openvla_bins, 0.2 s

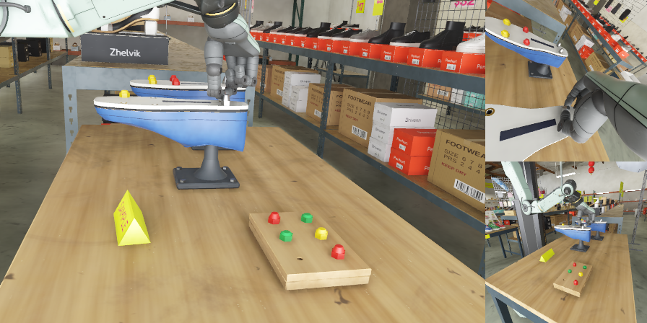R -35 -120 863, -7 96 28, 45 -22 87, 3, tips 22 40 129, 25 71 132, 8 53 89, -13 48 79. Base. Camera 297, 6 -96 -29

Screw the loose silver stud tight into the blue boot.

128 128 127 125 180 143 0 129 132 126 129 124 125 128 128 125 128 128 126 128 128 128
